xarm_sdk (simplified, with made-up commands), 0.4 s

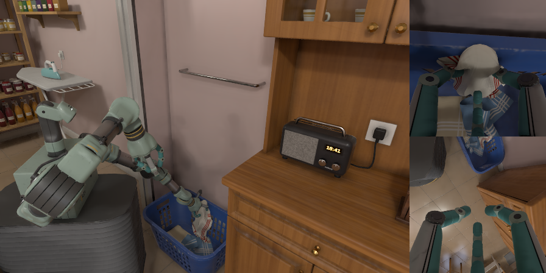R 409 -142 921, 28 19 -94, 95 -22 23, 30, tips 0 -22 146, 20 11 146, -20 11 147. L 601 444 217, 47 39 -79, 87 -31 37, 53, tips 0 34 147, 30 -18 147, -30 -17 147. Camera 531 -909 1400, 6 90 -43, 100 -7 0
right.set_servo_cartesian([409.0, -142.1, 920.9, 166.2, -14.1, 80.5])
right.set_gripper_position(177)
right.move_thumb(0.0, -22.5, 146.3)
right.move_index(20.0, 11.4, 146.3)
right.move_middle(-20.0, 11.3, 146.7)
left.set_servo_cartesian([600.7, 443.9, 217.4, 154.9, -29.6, 83.3])
left.set_gripper_position(317)
left.move_thumb(0.0, 33.7, 146.5)
left.move_index(29.8, -18.4, 146.6)
left.move_middle(-30.1, -17.5, 146.8)

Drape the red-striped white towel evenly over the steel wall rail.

right.set_servo_cartesian([409.0, -142.2, 921.1, 166.2, -14.1, 80.5])
right.set_gripper_position(176)
right.move_thumb(0.0, -23.1, 146.4)
right.move_index(20.3, 11.4, 146.2)
right.move_middle(-19.9, 11.1, 146.7)
left.set_servo_cartesian([603.6, 447.3, 219.1, 154.9, -29.6, 83.3])
left.set_gripper_position(230)
left.move_thumb(0.0, 25.8, 146.5)
left.move_index(23.5, -14.3, 146.6)
left.move_middle(-22.9, -13.0, 146.8)
